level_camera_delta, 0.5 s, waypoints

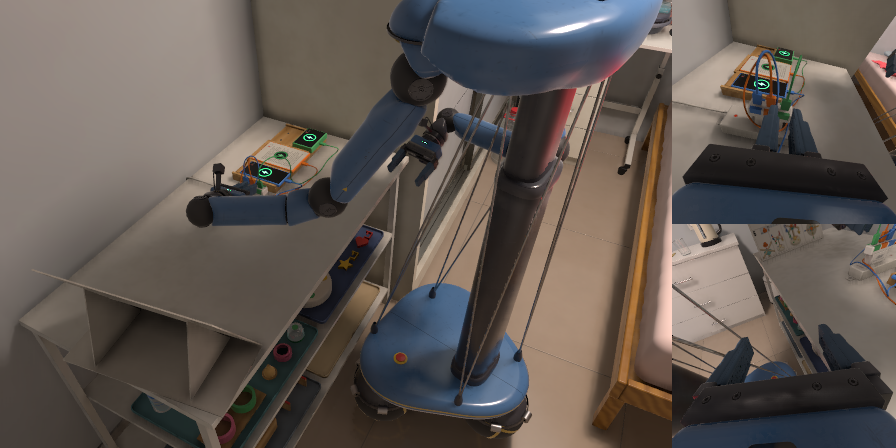R 194 944 1276, -63 41 -66, -72 0 69, 92. L -258 934 1200, 38 34 86, 91 0 -40, 19. Base. Camera 1054, -1 67 75, 100 1 0

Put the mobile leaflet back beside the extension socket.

R500500500 L483502440495434490519 B500500500
